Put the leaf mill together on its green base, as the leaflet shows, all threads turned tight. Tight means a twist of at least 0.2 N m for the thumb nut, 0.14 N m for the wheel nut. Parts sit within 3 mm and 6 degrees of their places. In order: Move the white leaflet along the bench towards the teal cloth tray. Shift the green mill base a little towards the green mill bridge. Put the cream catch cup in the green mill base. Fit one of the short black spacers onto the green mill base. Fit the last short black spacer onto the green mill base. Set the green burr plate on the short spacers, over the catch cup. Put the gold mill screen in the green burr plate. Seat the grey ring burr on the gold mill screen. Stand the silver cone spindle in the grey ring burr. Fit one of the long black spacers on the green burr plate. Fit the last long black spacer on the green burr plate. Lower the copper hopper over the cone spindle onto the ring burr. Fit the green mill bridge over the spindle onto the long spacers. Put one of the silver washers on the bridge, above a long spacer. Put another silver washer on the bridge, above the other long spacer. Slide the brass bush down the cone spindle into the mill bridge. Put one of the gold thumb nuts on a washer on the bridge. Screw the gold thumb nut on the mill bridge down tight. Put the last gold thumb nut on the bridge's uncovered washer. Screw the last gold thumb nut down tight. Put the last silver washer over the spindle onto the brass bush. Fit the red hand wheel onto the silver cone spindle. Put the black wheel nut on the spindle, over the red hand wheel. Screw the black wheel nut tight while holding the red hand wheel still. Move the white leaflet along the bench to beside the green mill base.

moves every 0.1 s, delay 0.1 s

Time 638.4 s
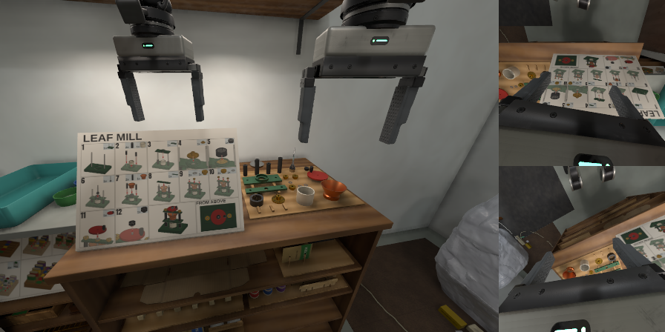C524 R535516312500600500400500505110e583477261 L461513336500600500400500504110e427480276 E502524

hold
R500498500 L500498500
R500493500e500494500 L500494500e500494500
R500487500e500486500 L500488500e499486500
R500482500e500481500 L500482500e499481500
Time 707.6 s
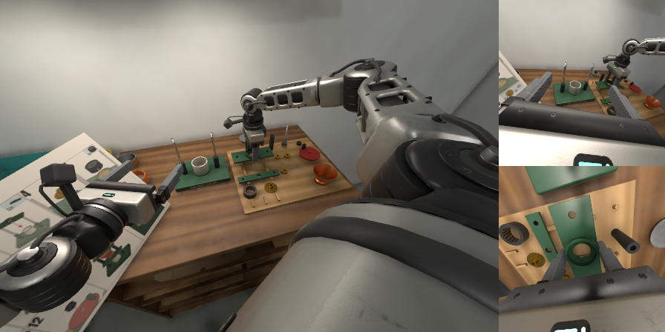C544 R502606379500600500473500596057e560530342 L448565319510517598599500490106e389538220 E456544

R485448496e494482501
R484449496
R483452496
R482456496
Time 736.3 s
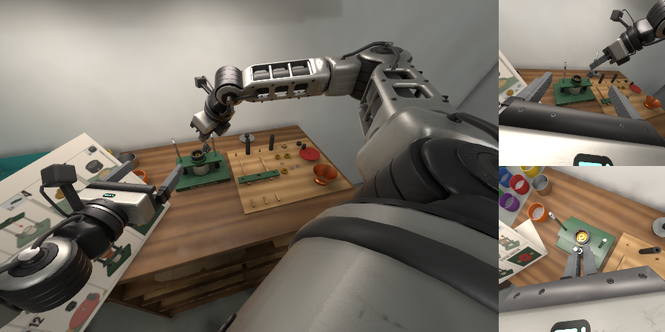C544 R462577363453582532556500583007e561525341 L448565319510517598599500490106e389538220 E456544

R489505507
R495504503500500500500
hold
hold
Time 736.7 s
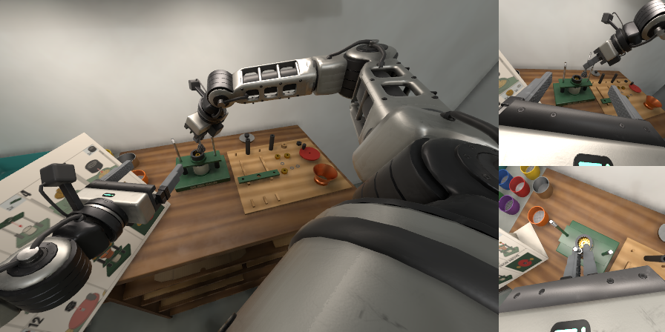C544 R458579365452582532556500583007e556524343 L448564319510517598599500490106e389538220 E456544

hold
hold
R496500503
R491501506
R486502509
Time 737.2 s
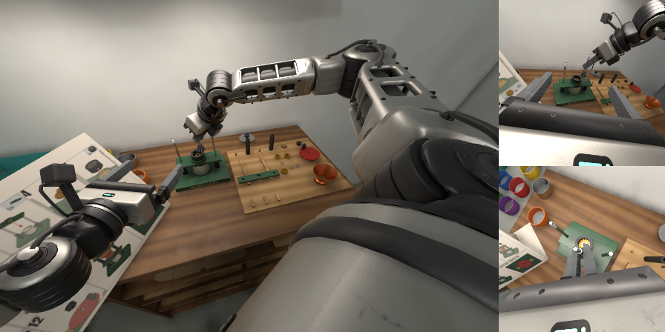C544 R457579366452582532556500583007e555524343 L448564319510517598599500490106e389538220 E456544

R485504511
R490510507
R497514502
R500511500
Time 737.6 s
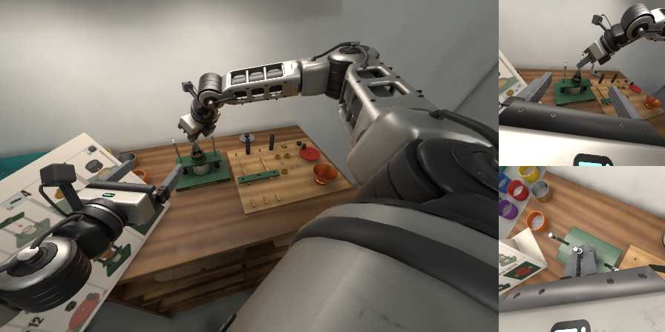C544 R452583369453582532556500583007e549525344 L448565319510517598599499490106e389538220 E456544

R500506500
R500503500
R500501500
hold
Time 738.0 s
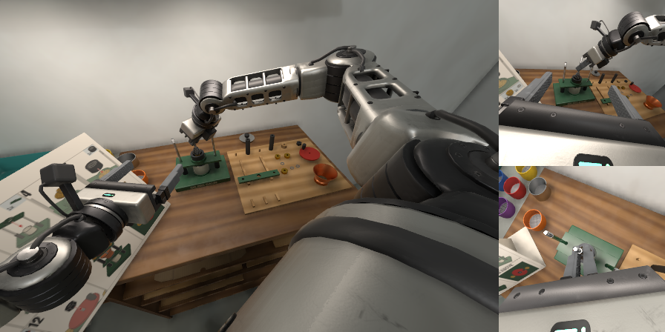C544 R452586369452582532556500583007e549527345 L448565319510517598599500490106e389538220 E456544

hold
R500502500
R500504500
R500506500
R500505500
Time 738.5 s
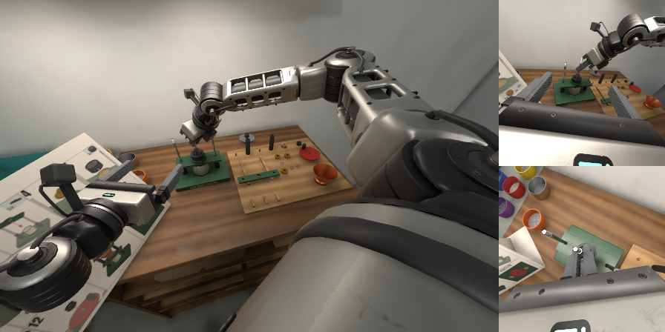C544 R452587369452582532556500583007e548527345 L448565319510517598599500490106e389538220 E456544

R500503500
R500501500500500500515
hold
hold
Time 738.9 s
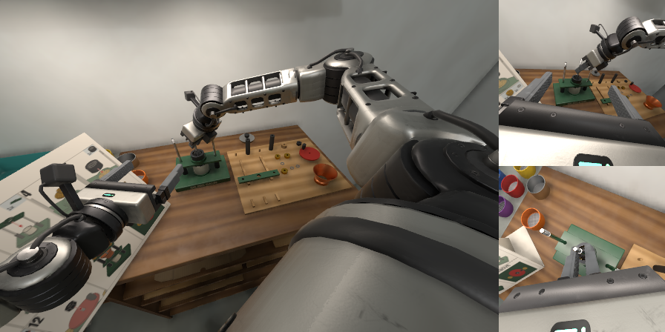C544 R452588369452582532556500583022e548528345 L448564319510517598599500490106e389538220 E456544

hold
R501499499
R506496496
R512492492
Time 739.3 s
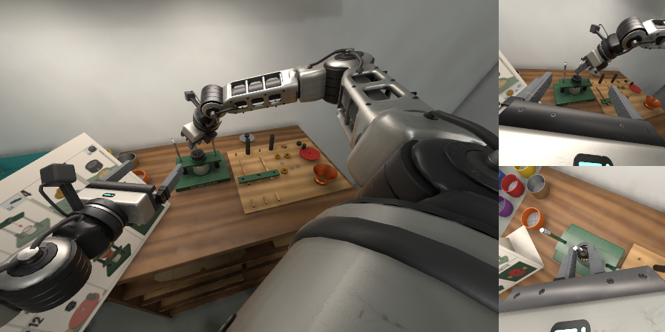C544 R453587369452582532556500583022e550527344 L448565319510517598599499490106e389538220 E456544

R519487488e519494496
R524483484e526491493
R527481486500501500500e527495492
R528480491500502499516e527498491
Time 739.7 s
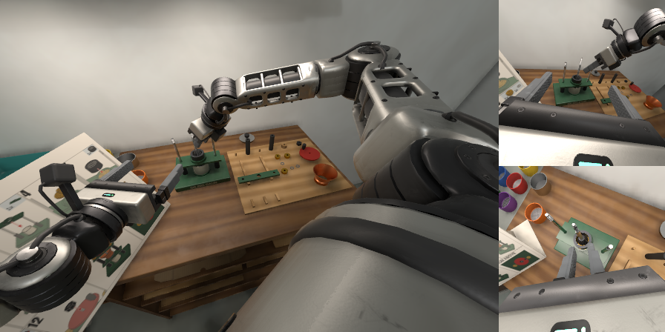C544 R461581363452582533556500583022e557524343 L448564319510517598599499490106e389537220 E456544

R528476504500505500500
R529476516499507500500
R530485524499509500500
R529498527500510499500
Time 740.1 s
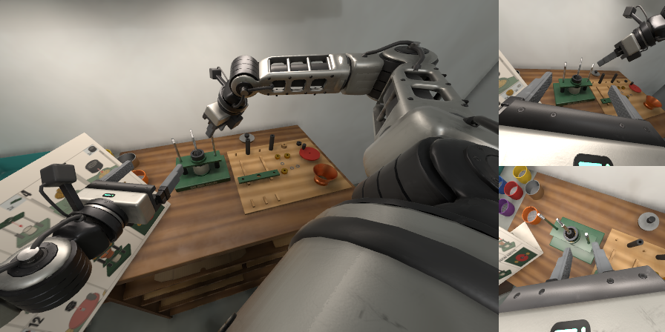C544 R474571367455582536563500578038e569524338 L448565319510517598599499490106e389538220 E456544

R528514528500510499500
R528527527500509500500
R529534527500509500500
R529535526500510500500
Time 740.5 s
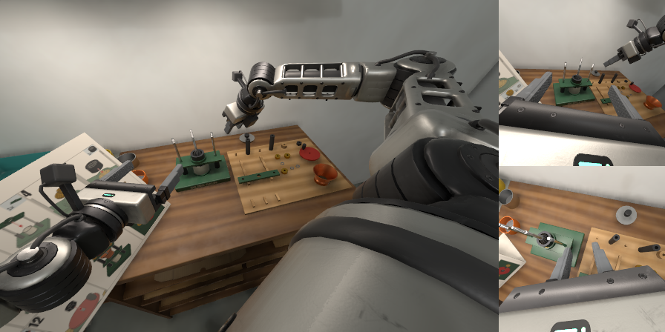C544 R487579379461582542574500568038e576527335 L448565319510517598599500490106e389538220 E456544

R528535526500510500500
R527534525501509500500
R523528520501507500500
R516519514500505500500
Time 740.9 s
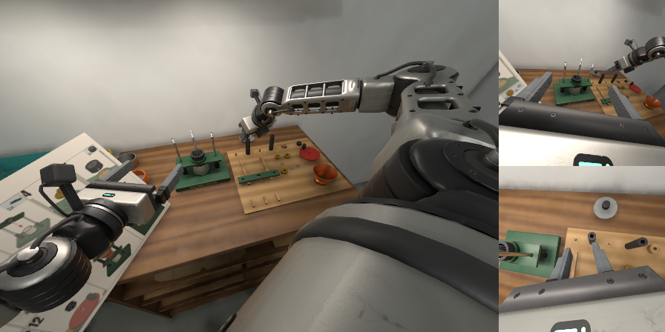C544 R499594390468582547582500557038e579531333 L448565319510517598599500490106e389538220 E456544

R508510507500503500500
R502503502
hold
hold
hold
